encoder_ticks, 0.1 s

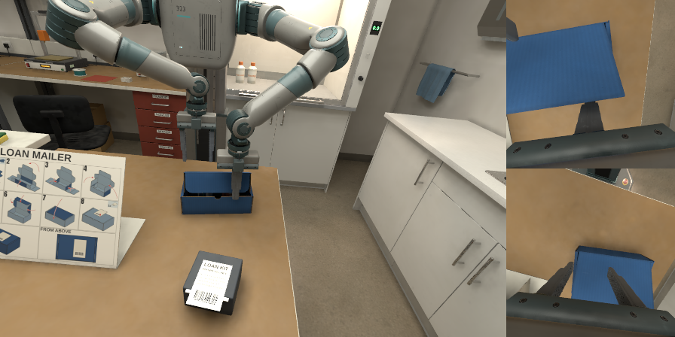R joints 85 5 -118 112 -113 68 -72, 441 51 935, 10 1 -100, -11 99 0, 83. L joints 84 32 -125 97 -102 54 -102, 566 200 871, 0 0 -100, -11 99 0, 0. Torso joints 878. Base. Camera 1227 205 1388, -85 6 -52, 1 100 9
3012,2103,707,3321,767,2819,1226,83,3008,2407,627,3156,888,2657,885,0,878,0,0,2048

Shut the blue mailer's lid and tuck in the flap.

3041,2131,738,3223,899,2799,1061,43,3005,2406,626,3153,888,2655,882,0,878,0,0,2048
